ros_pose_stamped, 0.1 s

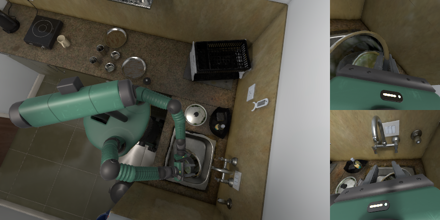R 626 -147 340, 78 30 -54, 36 -93 0, 48. L 583 -195 167, 38 -79 -48, -73 -58 36, 15. Base. Camera 396 -47 1445, -9 19 -98, 93 37 -1
right_pose: {position: {x: 0.6263, y: -0.1473, z: 0.3395}, orientation: {x: -0.863, y: -0.161, z: -0.470, w: 0.088}}
right_gripper: {position: 0.0476}
left_pose: {position: {x: 0.5833, y: -0.1954, z: 0.1672}, orientation: {x: 0.809, y: -0.292, z: 0.366, w: 0.356}}
left_gripper: {position: 0.0146}
base: {forward: 0.0000, left: 0.0000, turn_left: 0.000}

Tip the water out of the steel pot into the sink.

right_pose: {position: {x: 0.5919, y: -0.1394, z: 0.3555}, orientation: {x: -0.876, y: -0.179, z: -0.438, w: 0.091}}
left_pose: {position: {x: 0.5766, y: -0.1982, z: 0.1849}, orientation: {x: 0.805, y: -0.258, z: 0.364, w: 0.390}}
left_gripper: {position: 0.0001}
